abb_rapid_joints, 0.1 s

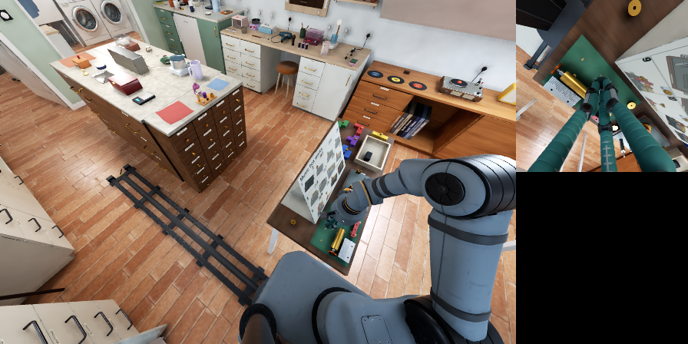R joints 52 -96 37 126 -4 19 38, 375 85 77, 0 1 -100, 0 100 1, 10. Torso joints 860. Base. Camera -1 210 823, 47 32 -82, 57 -82 0
MoveAbsJ [52.2,-95.6,37.0,126.5,-4.1,18.7,38.2], vmax, fine, tool0;
g_MoveTo 9.7;
Set_torso [860.2];
Set_base [0.0,0.0,0.0];

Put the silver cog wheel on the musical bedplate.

MoveAbsJ [50.1,-89.9,33.2,123.7,-6.4,26.7,32.6], vmax, fine, tool0;
g_MoveTo 7.1;
Set_base [-0.1,0.1,0.0];
